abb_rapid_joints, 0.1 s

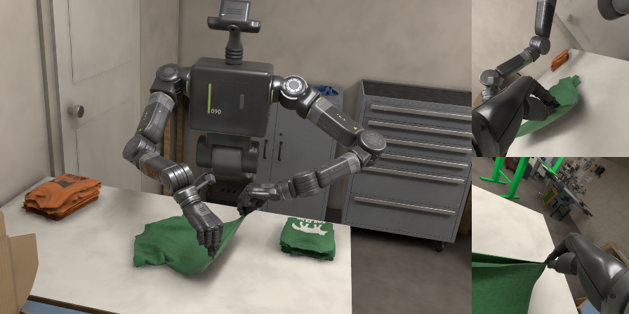R joints 55 7 -49 65 53 -52 -16, 607 57 875, 13 17 -98, 60 77 21, 0, tips 8 47 124, 18 48 124, 6 46 62, -10 43 56, -22 41 51. L joints 45 58 -66 106 127 -47 -84, 359 113 876, 5 -46 -88, 11 88 -46, 0, tips 13 -40 125, 24 -47 125, 6 -50 126, -10 -43 56, -22 -42 51. Torso joints 311. Base. Camera 1689 217 1590, -92 -10 -37, -13 99 7
T_ROB_R: MoveAbsJ [54.8,6.7,-48.7,64.7,53.0,-52.2,-15.6], vmax, fine, tool0;
T_ROB_R: g_MoveTo 0.0;
T_ROB_R: Set_thumb [7.8,46.8,123.7];
T_ROB_R: Set_index [17.8,47.5,124.5];
T_ROB_R: Set_middle [6.2,45.8,62.3];
T_ROB_R: Set_ring [-10.0,43.0,55.9];
T_ROB_R: Set_little [-21.6,41.5,50.9];
T_ROB_L: MoveAbsJ [45.1,58.1,-65.7,106.4,126.5,-47.1,-84.1], vmax, fine, tool0;
T_ROB_L: g_MoveTo 0.0;
T_ROB_L: Set_thumb [13.2,-39.9,124.8];
T_ROB_L: Set_index [24.1,-47.0,124.7];
T_ROB_L: Set_middle [5.8,-49.7,125.8];
T_ROB_L: Set_ring [-9.9,-42.8,55.7];
T_ROB_L: Set_little [-22.3,-41.9,50.9];
Set_torso [311.0];
Set_base [0.0,0.0,0.0];

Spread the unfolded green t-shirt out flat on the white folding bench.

T_ROB_R: MoveAbsJ [54.6,2.1,-49.9,58.3,49.6,-48.4,-14.4], vmax, fine, tool0;
T_ROB_R: Set_thumb [19.0,80.7,106.1];
T_ROB_R: Set_index [23.6,16.6,105.2];
T_ROB_R: Set_middle [6.6,44.7,62.8];
T_ROB_R: Set_ring [-10.1,42.7,55.7];
T_ROB_R: Set_little [-21.1,41.3,51.1];
T_ROB_L: MoveAbsJ [41.1,57.7,-63.5,100.0,130.9,-51.5,-92.2], vmax, fine, tool0;
T_ROB_L: Set_thumb [19.6,-75.5,105.7];
T_ROB_L: Set_index [17.9,-31.4,116.4];
T_ROB_L: Set_middle [4.5,-32.3,114.8];
T_ROB_L: Set_ring [-10.0,-42.2,56.2];
T_ROB_L: Set_little [-22.0,-42.0,51.0];
